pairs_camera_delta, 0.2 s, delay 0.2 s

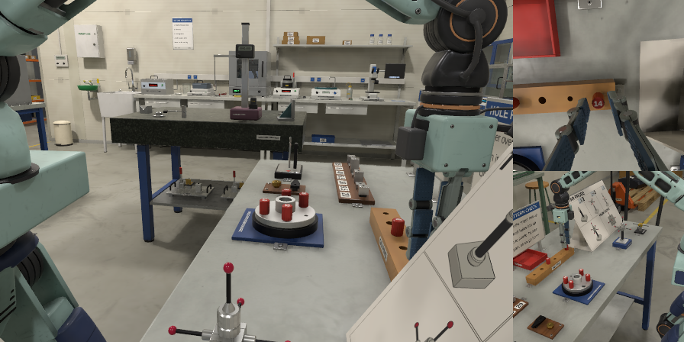R 222 107 466, -1 96 27, 4 27 -96, 33. Base. Camera 301, 2 -96 -26

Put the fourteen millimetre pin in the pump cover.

position x=-1 y=+15 z=+5 rotation rx=+0.0 ry=+0.0 rz=-0.1 | base forward=+0 left=+0 turn_left=+0.0
